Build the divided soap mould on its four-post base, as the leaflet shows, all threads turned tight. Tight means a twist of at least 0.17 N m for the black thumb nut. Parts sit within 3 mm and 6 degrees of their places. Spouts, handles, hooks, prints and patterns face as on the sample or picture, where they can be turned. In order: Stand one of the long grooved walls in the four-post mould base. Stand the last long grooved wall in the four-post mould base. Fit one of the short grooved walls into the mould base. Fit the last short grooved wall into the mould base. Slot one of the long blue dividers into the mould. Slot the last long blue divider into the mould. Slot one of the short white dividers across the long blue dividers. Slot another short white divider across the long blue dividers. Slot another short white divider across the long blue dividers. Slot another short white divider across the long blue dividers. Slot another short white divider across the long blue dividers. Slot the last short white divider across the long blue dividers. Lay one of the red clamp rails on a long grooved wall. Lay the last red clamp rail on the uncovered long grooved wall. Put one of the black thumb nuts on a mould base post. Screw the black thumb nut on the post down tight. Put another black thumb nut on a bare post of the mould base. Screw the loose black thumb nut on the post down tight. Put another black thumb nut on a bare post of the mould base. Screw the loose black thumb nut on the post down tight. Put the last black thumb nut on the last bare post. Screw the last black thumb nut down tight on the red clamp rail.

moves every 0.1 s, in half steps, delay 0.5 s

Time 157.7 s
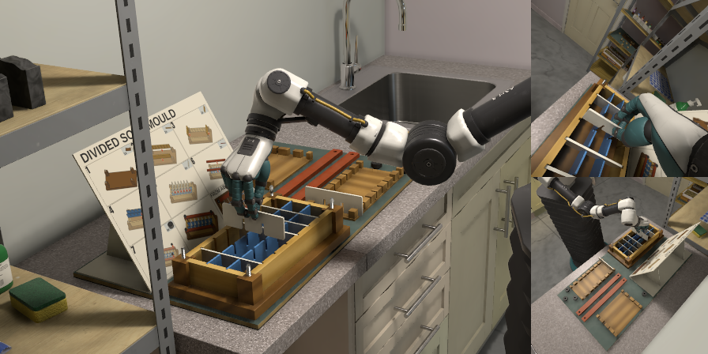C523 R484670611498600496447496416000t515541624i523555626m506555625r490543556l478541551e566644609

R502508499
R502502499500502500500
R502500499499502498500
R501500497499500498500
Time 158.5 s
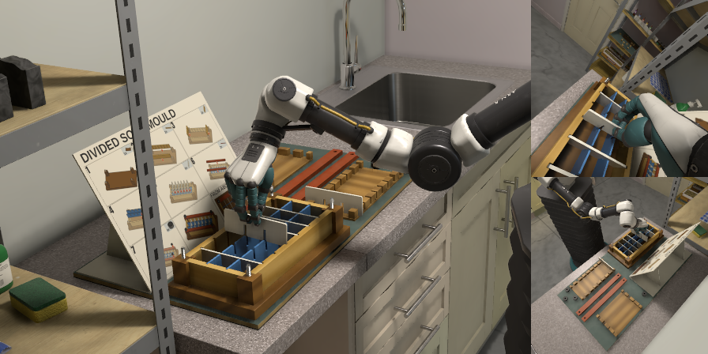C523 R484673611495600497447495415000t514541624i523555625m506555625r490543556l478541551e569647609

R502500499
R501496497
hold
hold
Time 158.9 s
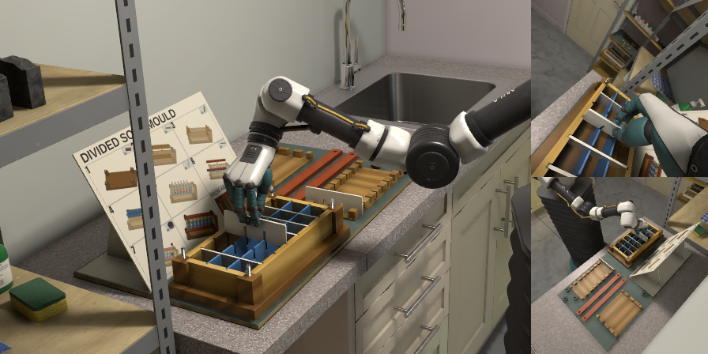C523 R484674611497600496448495415000t514541624i523555625m506555625r490543556l478541551e567646609

R501508497
R501522497
R501534497502502499500
R501536497
R503528497
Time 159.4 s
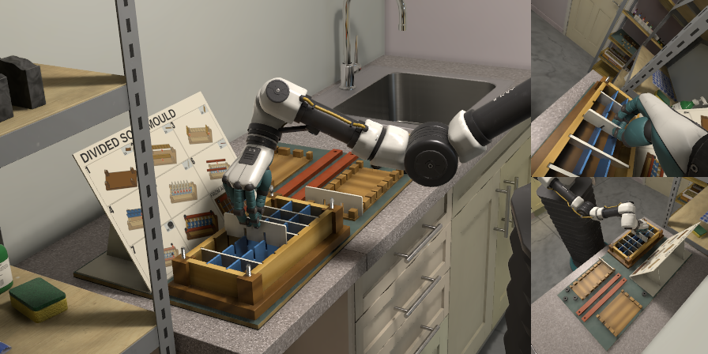C523 R484675611499600495447495415000t514541624i523555625m506555625r490543556l478541551e567645610

R503520497t501512495i499493497m500494497
R501508497t500504499i500498499m500498499
R502502499t500499500i500501500m500501500
R502498499t500497500i500503500m500503500
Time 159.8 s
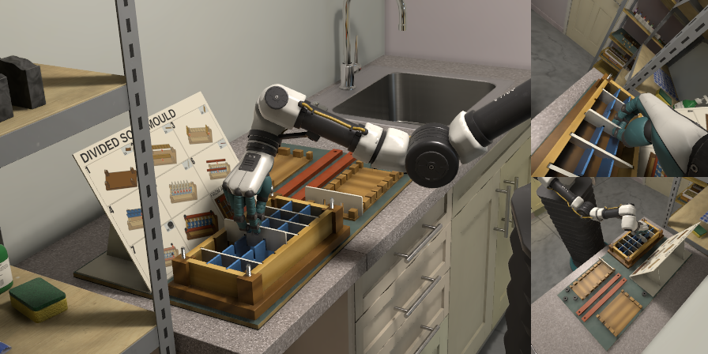C523 R484679611499600495447495416000t514541624i523554625m506555625r490543556l478541551e567646609

Rt500495500i500505500m500505500
Rt500493500i500506500m500506500r500498504l500500503
Rt501495500i500503500m500503500r500499504l500499503
Rr500498507l501498506
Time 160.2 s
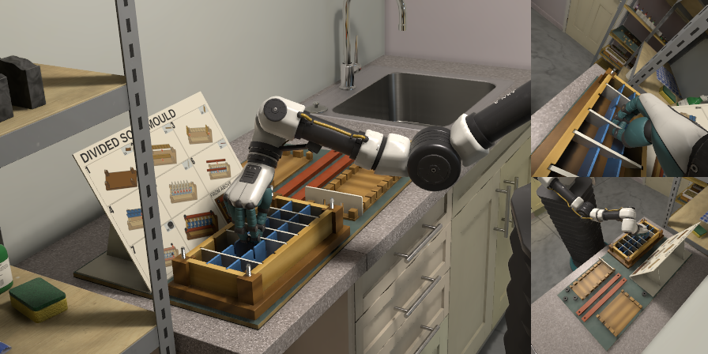C523 R484684611499600495446496416000t514540624i524555625m506555625r490543556l478541551e568647609

R503488497r500500504l500499503
R503476497r500500503l500500503
R507464506r500500502l500500502
R517458523r500500502
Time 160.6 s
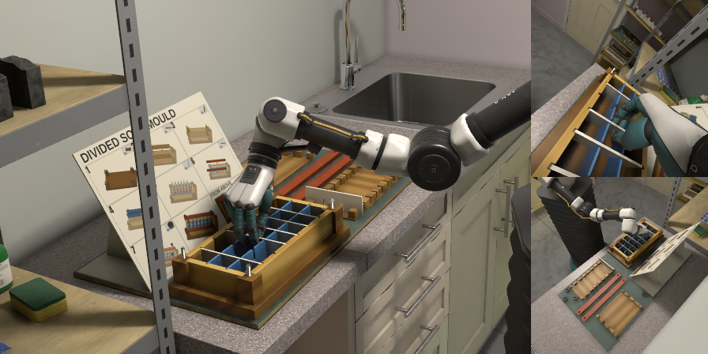C523 R484684611499600495446496416007t514537625i524558625m506559625r490543556l478541551e568647609

R535460548501500502500r500500502
R552470571r500500502l501500501
R560480585r500499501
R565490589500498500500r500499501
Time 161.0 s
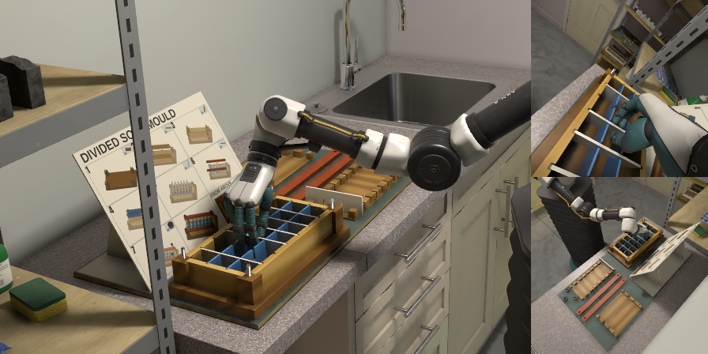C523 R484683611499600495446496416013t515533624i524560625m506561625r490541563l478540556e568647609

R566496589l500499501
R567500590500498500500
R566502587500498500500
R568506588502498499500
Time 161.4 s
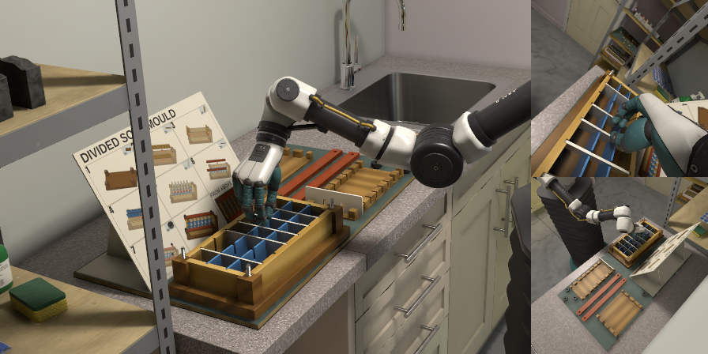C523 R488676618498600496446496416013t515533624i524560625m506561625r490541565l478540558e572648616

R568508588502498499500
R568510588501498502500
R566512582
R558512570500498500500
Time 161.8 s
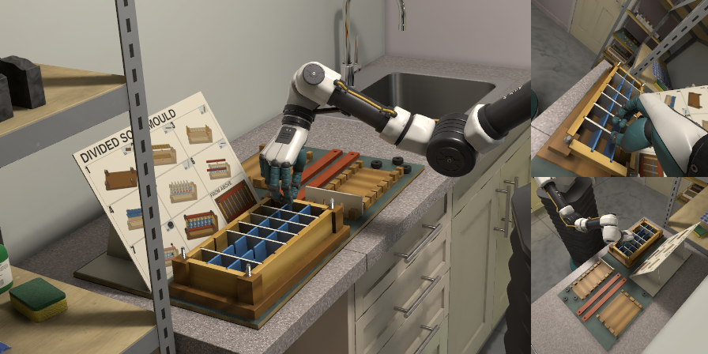C523 R502675639498600496447495415013t515533624i524560625m506561625r490540566l479539560e583649632

R543512551
R522514525500498500500
R510512507
hold
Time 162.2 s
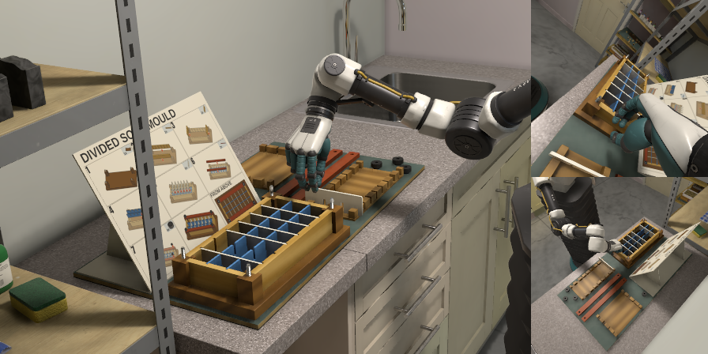C523 R516677657498600497448496414013t515533624i524560625m506561625r490540566l479539560e595646646

hold
hold
R501504497
R501512497502500499500
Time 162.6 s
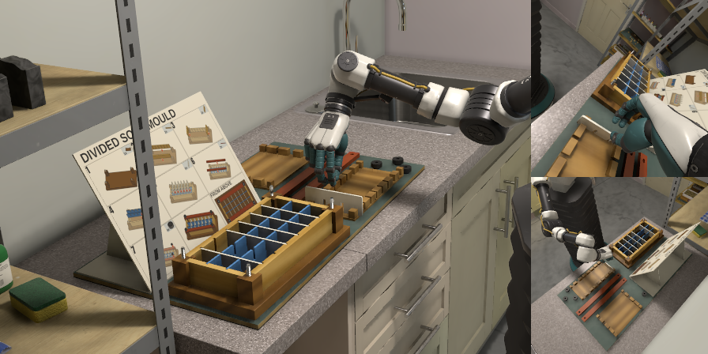C523 R524680669497600496449495414013t515533624i524560625m506561625r490540566l479539560e602643653

R500522496
R502526495t500505500i500496500m501496500
R503524497
R503516497t500505500i500495500m500496500
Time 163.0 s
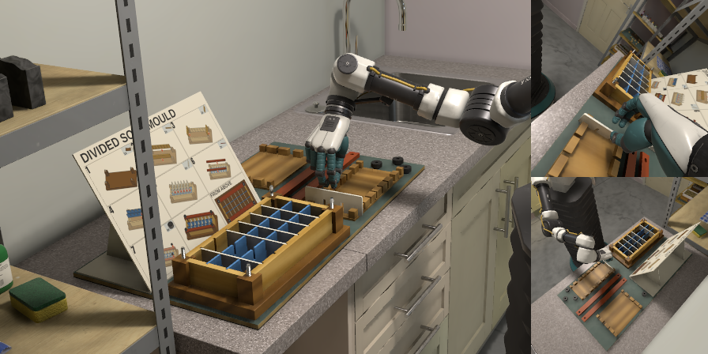C523 R525681669498600496450496414013t515533624i524560625m506561625r490540566l479539560e602643652

R501504497t500505500i500495500m500496500
Rt500505500i500495500m500496500
Rt500500499i500499500m500496501
Rt500503499i499498499m499500500
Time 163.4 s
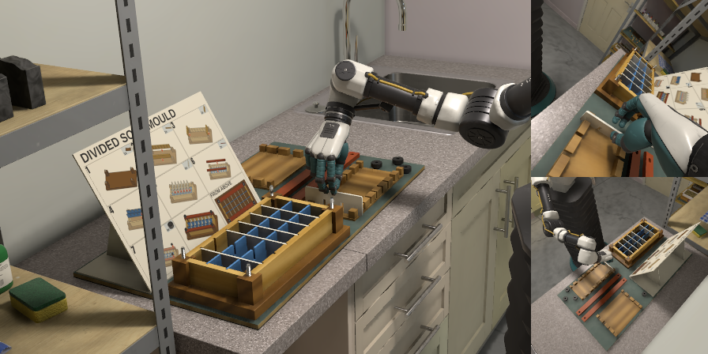C523 R524686669498600497450496414011t515534625i524560625m506560625r490540566l479539560e602645651

Rt501510497i499496498m499498498r500500499l500501499
R501490497t501517495i498493498m500496497r500500497l501500497
R503476497t502520493i498491497m500493496
R501464493t502518493m500492496r500500497l501501497
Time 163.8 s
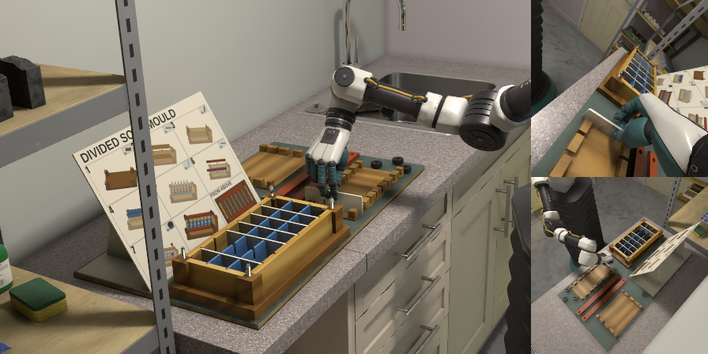C523 R525688669498600497450496414001t515539625i524555626m507555625r490540566l479539560e602645650

R499462487i498490496r500500497l501500497
R491460471500502500500r500500497l501500498
R479452448r500500497l500500498
R469448426500502500500
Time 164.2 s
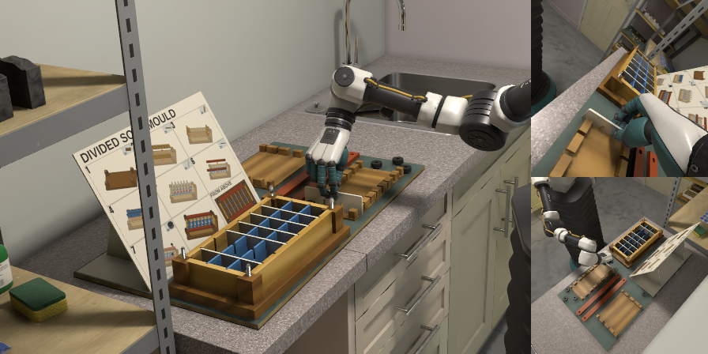C523 R524688669498600497450496414000t515540625i524555626m506555625r490540565l479539559e602645650

R461444414500504500500r500501497l500500498
R455444411
R450448413500504500500l500501498
R440458415r499501498
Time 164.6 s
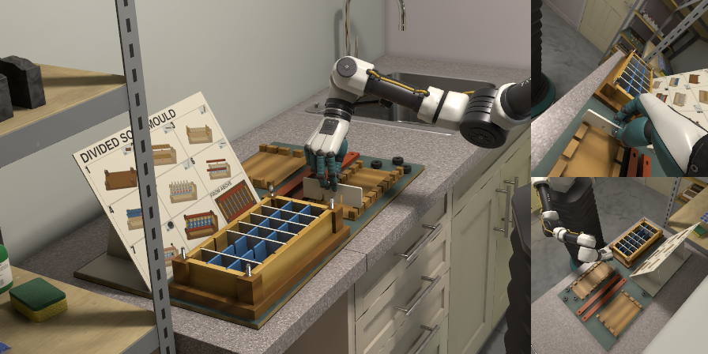C523 R524681666498600497449497414000t515541624i524554626m507555625r490540561l479539555e602644651

R432474417500504500500
R426488419
R425496416m498490495r500502499l500501499
R428500414501498502500
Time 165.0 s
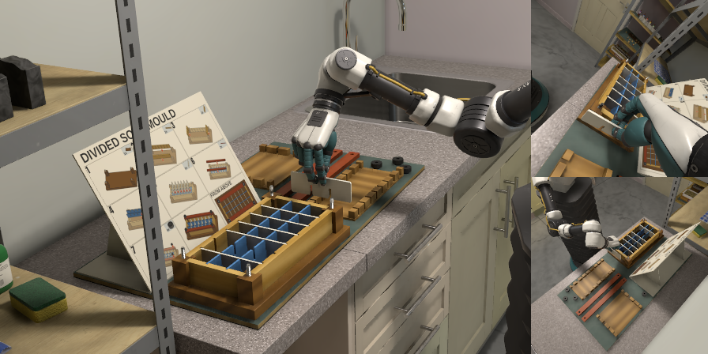C523 R516671651498600497447497415000t515541624i524554626m507555625r491541558l479539553e597648646

R434502411
R435502411501498502500
R436500408501498502500
R444500415
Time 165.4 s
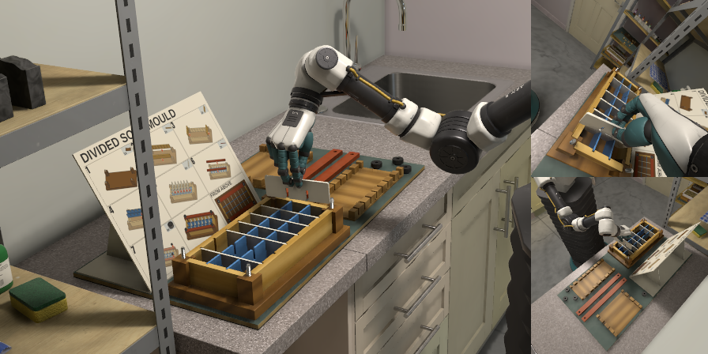C523 R505666636498600497445497416000t515541624i524553625m507556625r490541557l478541552e582649631

R454502428501498502500
R471506450
R486512473
R499510492
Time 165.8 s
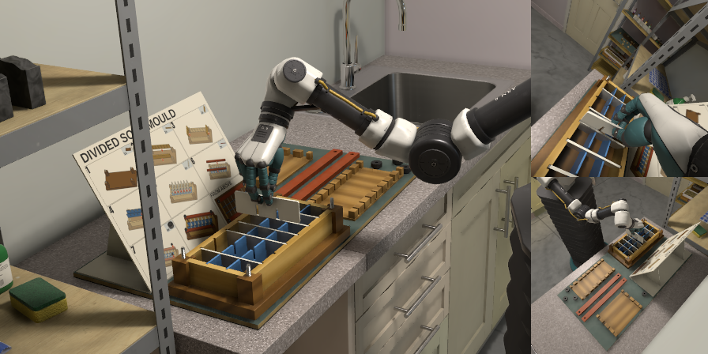C523 R488667617498600497446496416000t514541624i524553625m505555625r490543556l478542551e569646614

hold
R504498498
hold
hold
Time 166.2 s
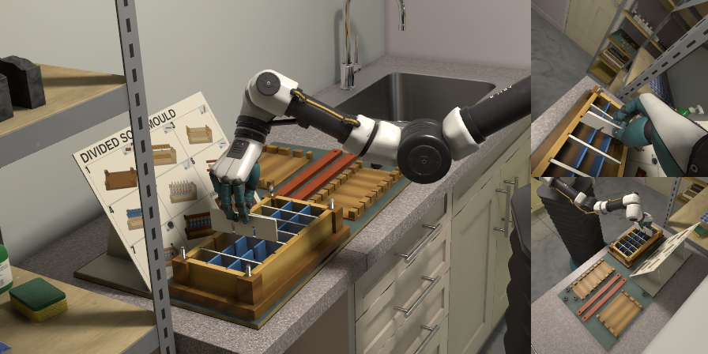C523 R478668602498600497447497415000t514541624i524553625m505555625r490543556l478542551e562641603

R501496497498506501500
R502496499495512504500
R505496502494514505500
R507496501494514505500
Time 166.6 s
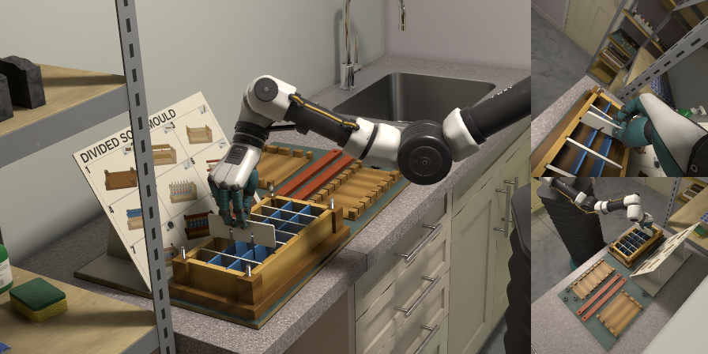C523 R478670602497600497447496415000t514541624i524553625m505555625r490543556l478542551e562641602

R505496498497508508500
R505502496501504508500
R505506496
R505510496503500503500
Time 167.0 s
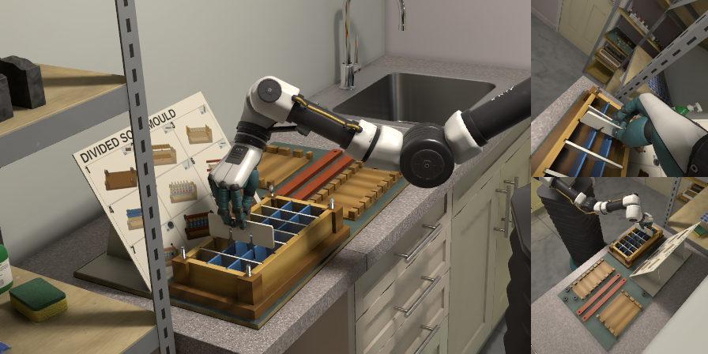C523 R478670602496600495443494418000t514541624i524553625m505555625r490543556l478542551e563643602

R503510497
R501510497500500500500
R502506499
R502500499499502498500
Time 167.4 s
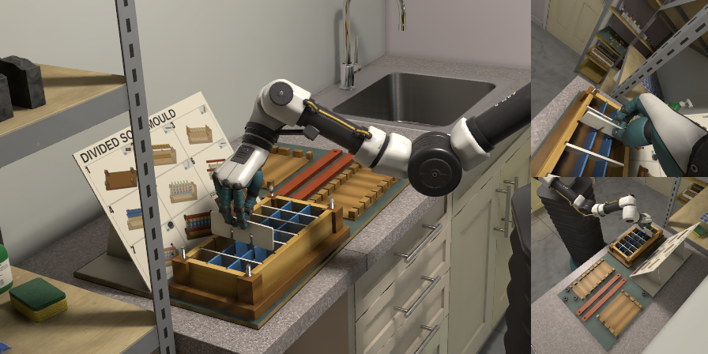C523 R478671602491599494439490421000t514541624i524553625m505555625r490543556l478542551e567647603

R501498497499500498500
R498498496498496496500
R499502498498496496500
R500504500498500496500
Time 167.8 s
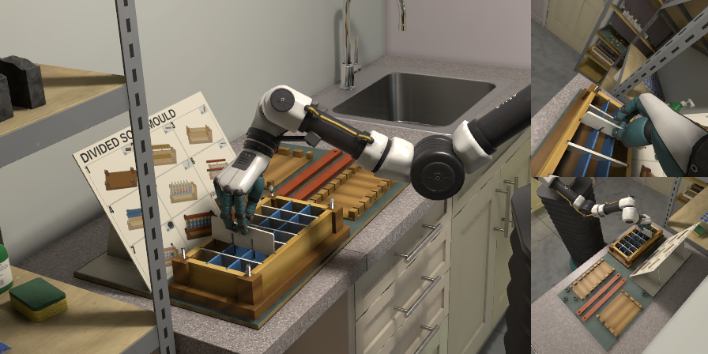C523 R478673602490599495439490421000t514541624i524553625m505555625r490543556l478542551e568649602

R500504500498502496500
hold
hold
hold
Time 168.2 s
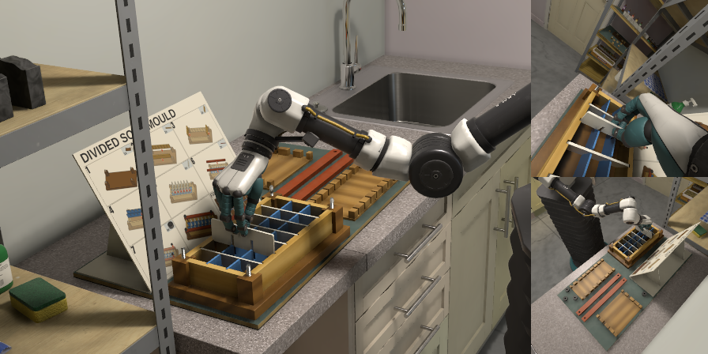C523 R478674602492600494440490421000t514541624i524553625m505555625r490543556l478542551e567648603

R503508497
R503520497501500502500
R503534497
R501536497502500504500
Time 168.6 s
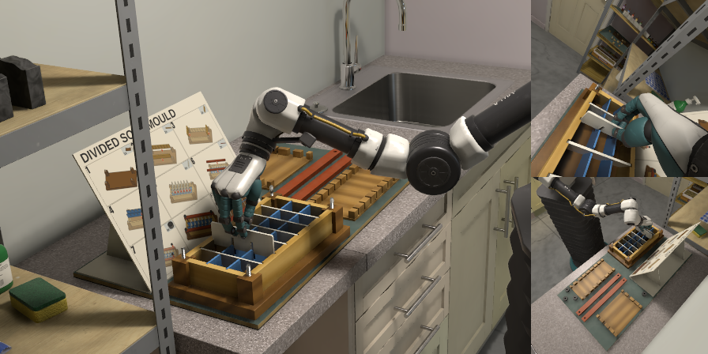C523 R478675602494600493439491421000t514541624i524553625m505555625r490543556l478542551e566646603

R501530497
R502520499t503513495i498493497m500493496
R502508499t501504499i499498499m500497499
R502502499t500499500i500501500m500501500
Rt500497500i500503500m500504500
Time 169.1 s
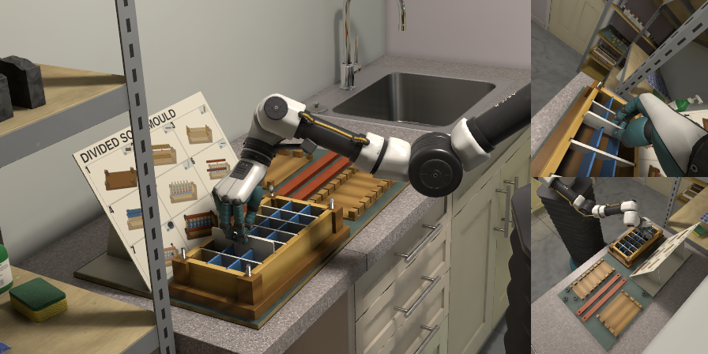C523 R478679602494600493439491421000t514541624i524553625m505555625r490543556l478542551e567648603

Rt500495500i500505500m500505500
Rt500493500i500507500m500507500r500498504l500499504
Rt500495500i500505500m500502500r500499504l500499503
Rt500498500r500498507l501498506
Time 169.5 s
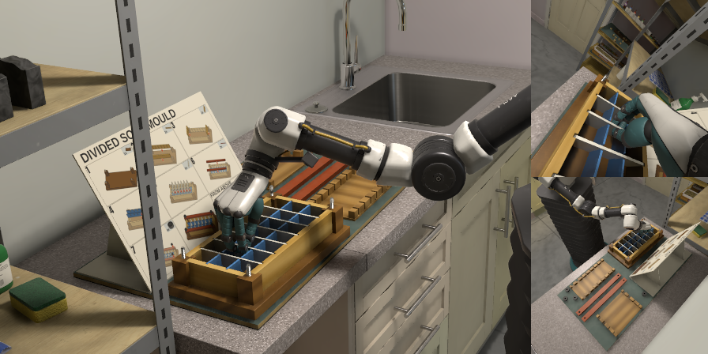C523 R478684602493600493440490421000t515540625i524553625m506555625r490543556l478542551e568649603

R503488497t501490500i500510500m501508500r500499504l500500503
R503476497500502500500t501489500i500511500m501511500r500500503l500500503
R506462508500508500500r500500502l500500502
R515456528502516499500r500500502
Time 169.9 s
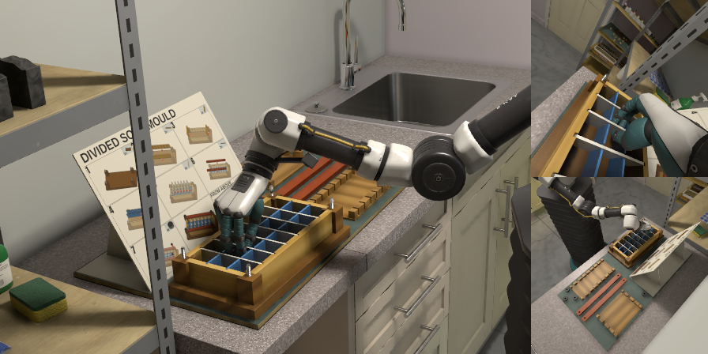C523 R478684602493600494439490421007t514536625i524557625m506560625r490543556l478541551e569649603

R526456558501526497500r500500502
R540460583501534497500r500500502l501500501
R546470598501538497500r500499501
R551478602501538497500r500499501
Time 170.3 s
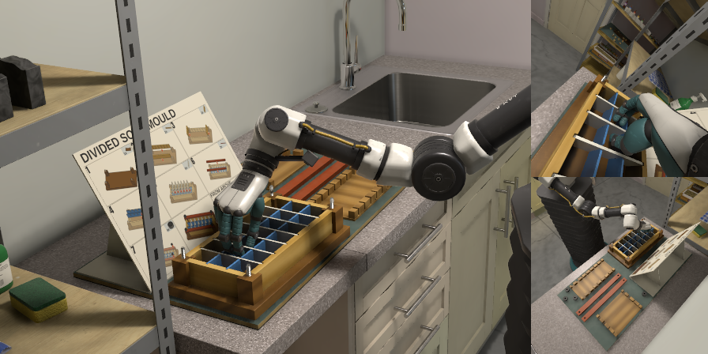C523 R478683602493600494439490421027t515526625i524568625m506568625r490541563l478540557e569649603

R548486601501538497500l500499501
R548494601502540499500
R548500601502540499500
R551504602500540500500
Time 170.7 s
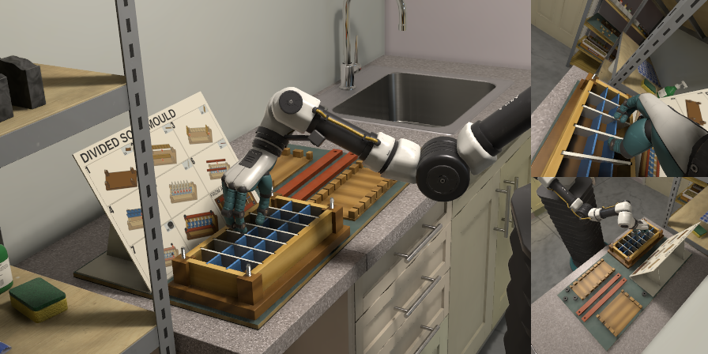C523 R482675613493600495427491432035t515522625i524572625m507572625r490541565l478540558e573652609

R548508601499538498500
R549512603501538497500
R546514602502538499500
R546516602502538499500
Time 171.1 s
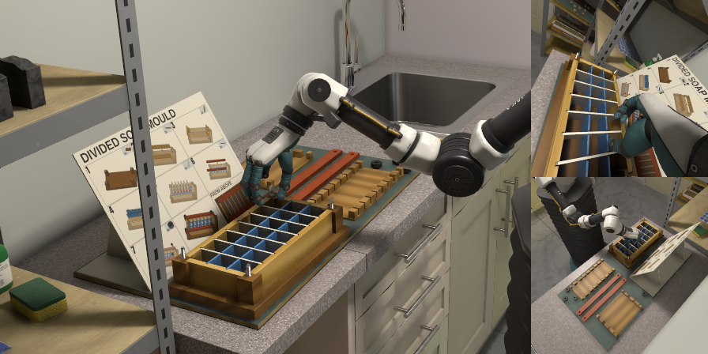C523 R492672634493600498411493455035t515522625i524572625m507572625r490540566l479539560e584656622

R545518605499538498500
R542520604499538498500
R541520605500538500500
R541520605502536499500
